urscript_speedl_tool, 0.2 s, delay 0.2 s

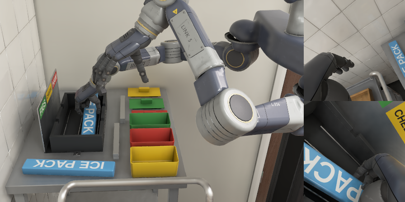R -232 688 1128, 12 97 23, -99 13 -6, 32, tips 15 14 125, 15 80 126, 7 43 74, -10 40 66, -22 39 59. L -67 365 755, 0 100 0, 98 0 20, 96, tips 15 12 123, 21 -106 124, 4 -106 125, -13 -107 122, -28 -104 102. Base. Camera 754, 1 49 87, 100 -2 0

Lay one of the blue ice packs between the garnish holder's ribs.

speedl(in_tool([0.000, 0.000, 0.000, 0.00, 0.00, 0.00]), a=5) # right
rq_move(215) # right
set_thumb([0.006, 0.073, -0.010]) # right
set_index([0.005, -0.041, -0.010]) # right
set_middle([0.000, 0.000, -0.005]) # right
set_ring([0.000, 0.000, 0.000]) # right
set_little([0.000, 0.000, 0.000]) # right
speedl(in_tool([0.000, 0.000, 0.000, 0.00, 0.00, 0.00]), a=5) # left
rq_move(0) # left
set_thumb([0.000, 0.000, 0.000]) # left
set_index([0.000, 0.000, 0.000]) # left
set_middle([0.000, 0.000, 0.000]) # left
set_ring([0.000, 0.000, 0.000]) # left
set_little([0.000, 0.000, 0.000]) # left
set_base([0.000, 0.000, 0.00])
